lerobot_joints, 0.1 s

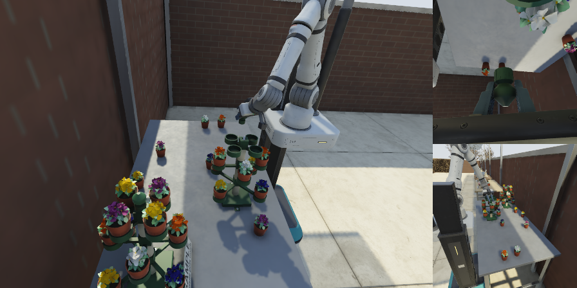R joints 45 16 131 -45 65 -34, 182 -321 1060, -66 -24 -71, 35 -94 0, 30. Torso joints 561. Base. Camera 1070 -534 1506, -83 10 -55, 8 99 7
{"j1.pos": 44.6, "j2.pos": 15.6, "j3.pos": 131.1, "j4.pos": -44.9, "j5.pos": 64.8, "j6.pos": -33.5, "grip.pos": 27, "t1.pos": 561.5, "forward.pos": 0.0, "left.pos": 0.0, "turn_left.pos": 0.0}

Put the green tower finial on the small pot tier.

{"j1.pos": 39.2, "j2.pos": 16.3, "j3.pos": 125.0, "j4.pos": -43.6, "j5.pos": 68.5, "j6.pos": -37.7, "grip.pos": 0, "t1.pos": 561.5, "forward.pos": -0.2, "left.pos": 0.0, "turn_left.pos": 0.0}
